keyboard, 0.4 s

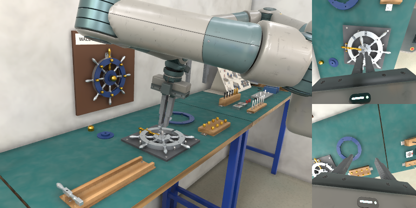R 204 229 1160, 0 100 0, 90 0 43, 87. L 42 323 835, -12 99 9, 88 15 -45, 9. Base. Camera 1186, 1 29 96, 100 -4 0

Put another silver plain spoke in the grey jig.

L> d20 f34 w31 e7 j2 x9
